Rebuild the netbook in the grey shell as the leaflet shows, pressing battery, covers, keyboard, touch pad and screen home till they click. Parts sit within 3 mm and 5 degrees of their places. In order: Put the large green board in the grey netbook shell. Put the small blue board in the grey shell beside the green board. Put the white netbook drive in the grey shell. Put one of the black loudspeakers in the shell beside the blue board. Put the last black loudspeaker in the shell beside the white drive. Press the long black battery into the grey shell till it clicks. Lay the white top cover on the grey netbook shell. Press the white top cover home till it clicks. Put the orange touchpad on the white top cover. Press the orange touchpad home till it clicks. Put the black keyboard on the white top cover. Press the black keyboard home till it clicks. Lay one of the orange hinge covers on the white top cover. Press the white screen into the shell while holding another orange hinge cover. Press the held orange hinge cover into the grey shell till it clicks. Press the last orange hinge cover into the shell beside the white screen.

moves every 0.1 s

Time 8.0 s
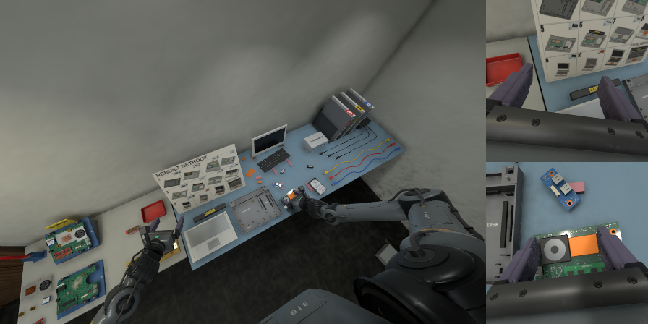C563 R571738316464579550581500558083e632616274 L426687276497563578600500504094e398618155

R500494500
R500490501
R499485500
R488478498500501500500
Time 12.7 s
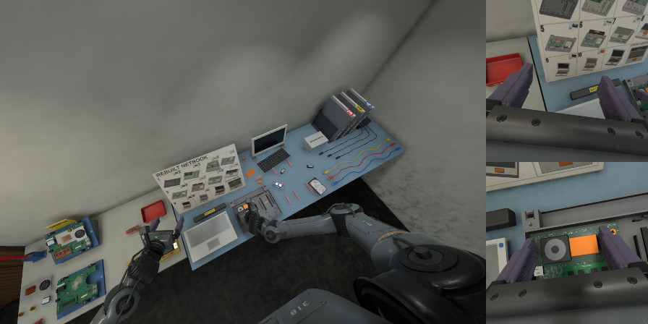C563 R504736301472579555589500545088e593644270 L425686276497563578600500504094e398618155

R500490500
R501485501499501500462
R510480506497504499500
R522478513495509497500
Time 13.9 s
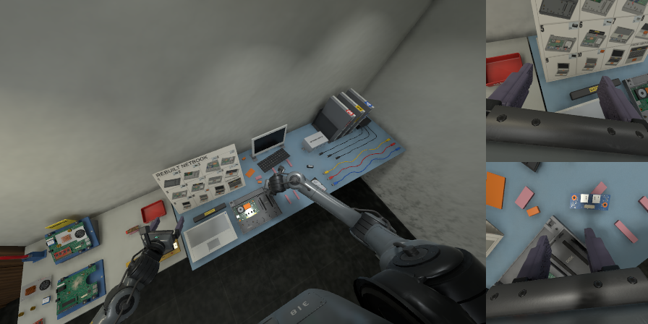C563 R547721326504597522597501477050e608642261 L426687277497563578600500504094e398618155

R539503520487520503500e476510498
R525511514491514502500e484504506
R513515508495508501500e493501507
R505514504
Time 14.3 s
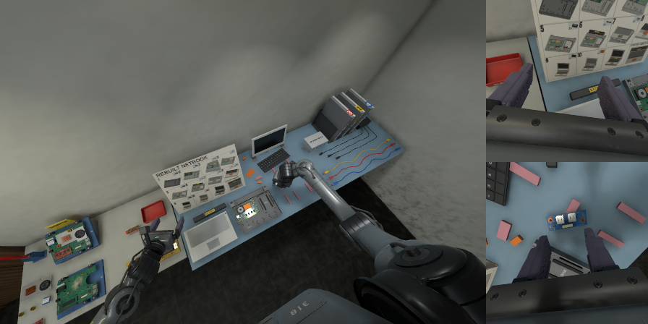C563 R557726331504599510591500459050e601645262 L426687276497563578600500504094e398618155

R501512501
R499508500
R499504500
R499502500
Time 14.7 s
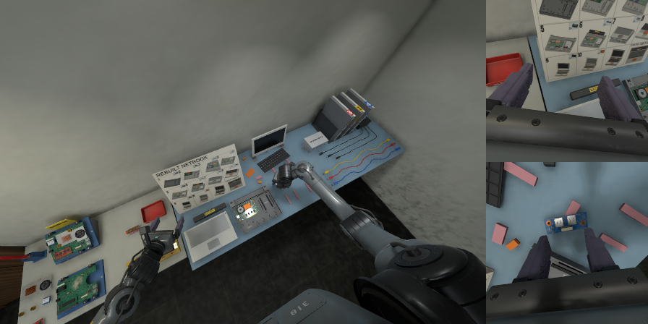C563 R557729331504599510591500459050e601644263 L426687276497563578600500504094e398618155

hold
hold
R500502501
R502509506
R505516510
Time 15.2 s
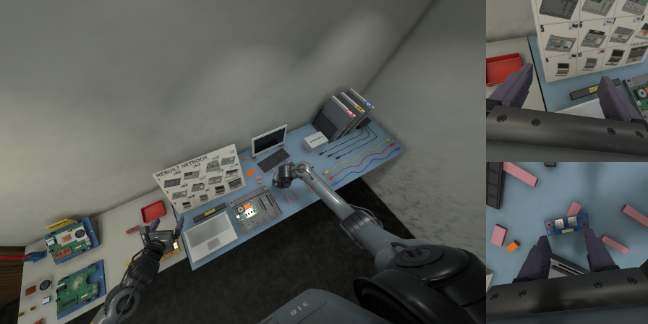C563 R558731332504599510591500459050e601644264 L425687276497563578600500504094e398618155

R505518510
R504515507
R502512503
R500510501
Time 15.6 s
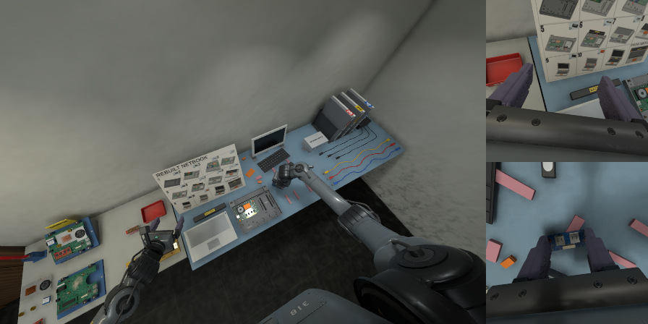C563 R559738335504599510591500459050e600643268 L426687276497563578600500504094e398618155

R500506500
hold
hold
R500500500500500500460
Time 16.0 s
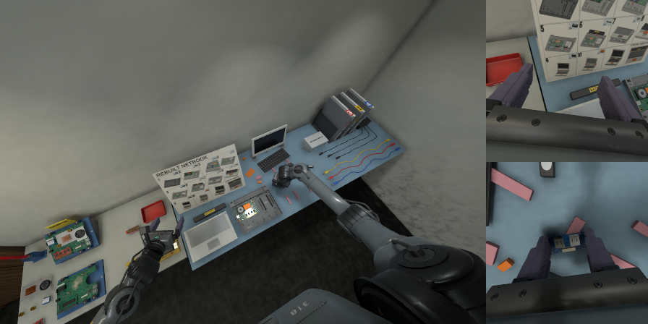C563 R559739335504599510591500459050e599643268 L426687276497563578600500504094e398618155

R500500500500500501460
R500500500500500501460
R500500500
R500500500500500499460
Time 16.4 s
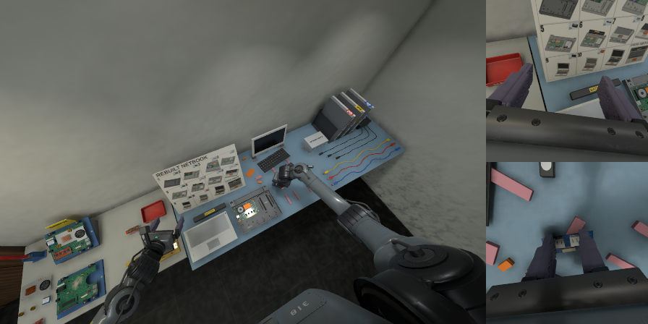C563 R559739336504599510591501459035e600643268 L426687276497563578600500504094e398618155

R499500500500500500490
R500500500500500500490
R501500500500500500490
R500500500
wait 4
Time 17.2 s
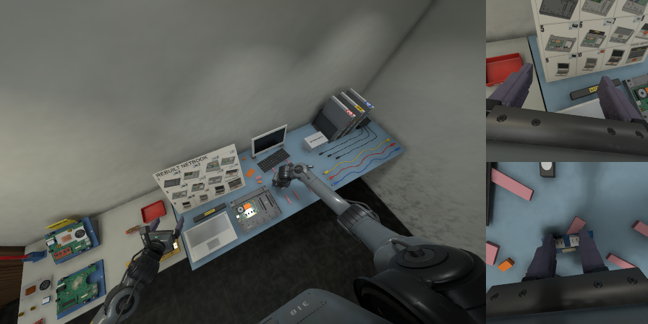C563 R559740336504599510591501459035e600643268 L426687276497563578600500504094e398618155

R500497500
R500494500
R500490500
R499486499499501500500
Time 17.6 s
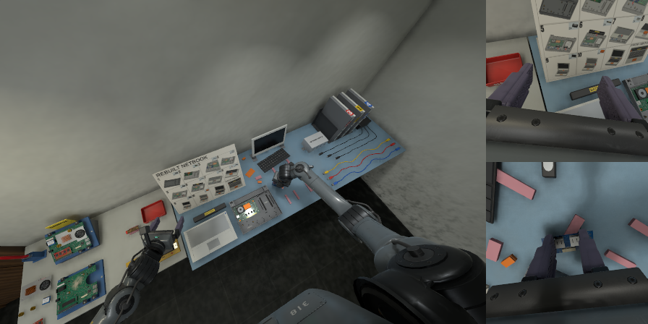C563 R559736335504599510591501459035e600643268 L426687276497563578600500504094e398618155

R493480492499509500500
R486477484500518500500e489513476
R481483475500527500500
R477490469499534500500
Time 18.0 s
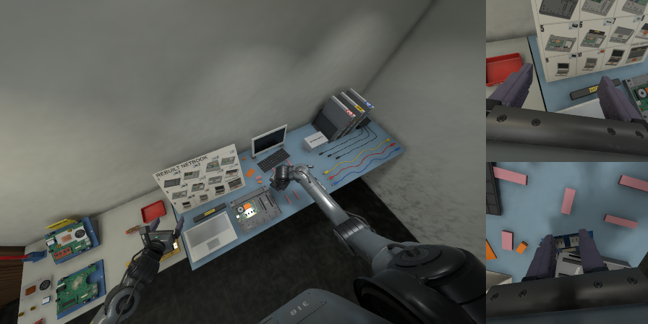C563 R553728327506600508573501432035e596648258 L426687276497563578600500504094e398618155

R474495468499536499500
R474497468500536499500
R474498468500536499500
R474498468500536500500
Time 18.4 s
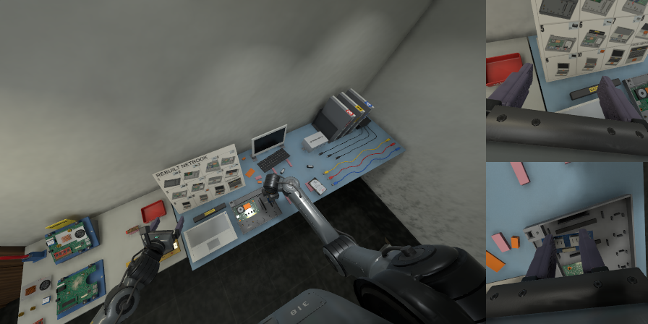C563 R541726313510599502526500403035e586653244 L426687276497563578600500504094e398618155

R473498468500536500500
R474498468500536500500
R474498468500536500500
R474498468500535500500
